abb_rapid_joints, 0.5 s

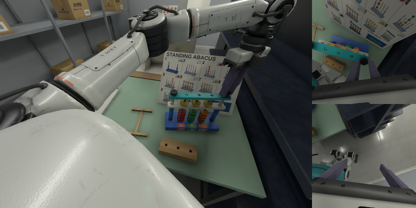R joints -14 100 57 129 -53 115 -127, 251 -340 287, 0 0 -100, 0 -100 0, 128. L joints 104 15 -91 56 -80 99 110, 581 121 211, 1 0 -100, 93 -36 1, 28. Torso joints 340. Base. Head 46 44. Camera 127 59 493, 50 52 -69, 72 -70 0
T_ROB_R: MoveAbsJ [-14.0,99.7,56.9,128.6,-53.1,114.9,-126.9], vmax, fine, tool0;
T_ROB_R: g_MoveTo 128.0;
T_ROB_L: MoveAbsJ [103.9,15.1,-91.3,56.0,-80.3,99.1,110.5], vmax, fine, tool0;
T_ROB_L: g_MoveTo 28.2;
Set_torso [340.0];
Set_base [0.0,0.0,0.0];
Set_head [45.9,44.0];

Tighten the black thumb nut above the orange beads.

T_ROB_L: MoveAbsJ [102.6,15.2,-88.6,56.2,-82.6,100.2,43.7], vmax, fine, tool0;
T_ROB_L: g_MoveTo 0.0;
Set_base [-0.2,0.0,0.0];
